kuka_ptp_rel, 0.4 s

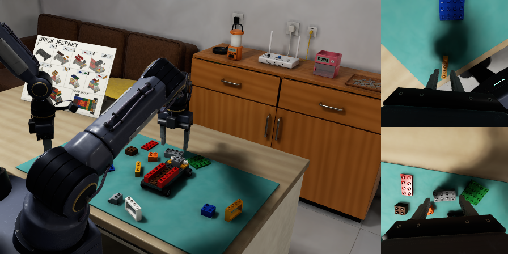R joints -5 67 16 52 -36 71 13, 633 -82 59, 0 0 -100, 25 -97 0, 71. L joints -14 20 -4 134 -34 34 -1, 313 171 79, 1 0 -100, -66 -76 0, 28. Torso joints 522. Base. Camera -393 -779 719, 77 47 -43, 54 -84 5

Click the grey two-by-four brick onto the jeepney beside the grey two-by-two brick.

R: PTP_REL {A1 1.09, A2 2.20, A3 0.55, A4 0.60, A5 -1.85, A6 -2.51, A7 0.91}
L: PTP_REL {A1 0.00, A2 -0.13, A3 0.06, A4 -0.01, A5 0.08, A6 0.13, A7 -0.06}
